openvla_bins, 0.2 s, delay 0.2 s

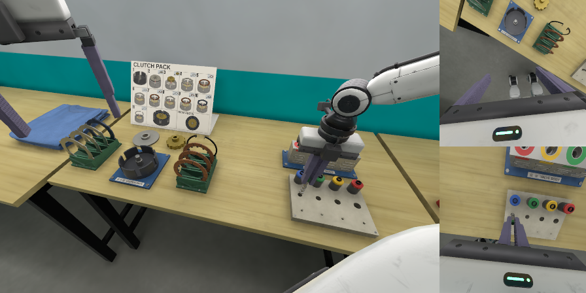R 262 97 521, 0 75 66, 97 15 -17, 9. L -258 -49 306, 0 75 67, 91 -28 32, 128. Base. Camera 516, 0 -75 -66

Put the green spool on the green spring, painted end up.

152 101 135 128 128 128 10 128 128 128 128 128 128 255 128 128 128
